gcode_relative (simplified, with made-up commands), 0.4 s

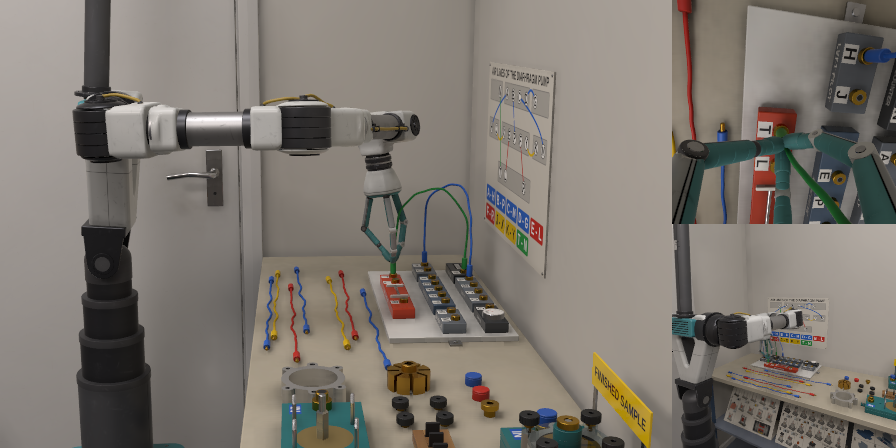R 634 11 80, 14 -7 -99, 89 -42 16, 0, tips 0 -6 197, 6 1 200, -5 2 200. Base. Camera 350 -1933 583, 8 97 -21, 100 -8 0

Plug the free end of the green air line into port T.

G91 G1 X0.3 Y-0.1 Z-0.5 A0.0 B0.0 C0.0 S5.8
M100 (thumb) 0.0 -32.2 12.6
M100 (index) 43.8 25.6 21.8
M100 (middle) -44.3 25.6 21.8
